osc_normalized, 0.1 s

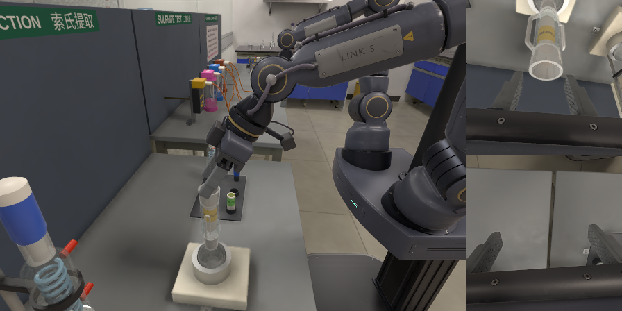R 337 -368 268, 0 0 -100, 0 100 0, 110. L 587 241 283, 50 1 -86, 0 100 1, 53. Camera 548 650 561, -2 -88 -48, -100 1 1

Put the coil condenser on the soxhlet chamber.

[0.000, 0.000, 0.000, 0.000, 0.000, 0.000, -1.00, -0.014, 0.000, 0.023, 0.000, 0.000, 0.000, 0.04]
